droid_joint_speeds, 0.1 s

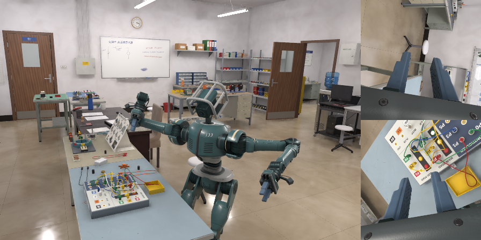R joints 114 69 -63 113 -80 113 106, 387 -327 401, 44 0 -90, -78 -51 -38, 30. L joints 85 122 -91 126 -107 15 -88, 397 502 233, 93 0 -36, 35 -25 90, 30. Torso joints 353. Base. Camera 1539 810 846, -80 -55 -23, -57 82 2

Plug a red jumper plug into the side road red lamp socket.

[0.01, -0.04, 0.00, 0.00, 0.00, 0.02, 0.04, 0.73, -0.04, 0.00, 0.00, -0.04, 0.07, -0.05, -0.06, 0.73, 0.000, -0.028, -0.062, -0.19]
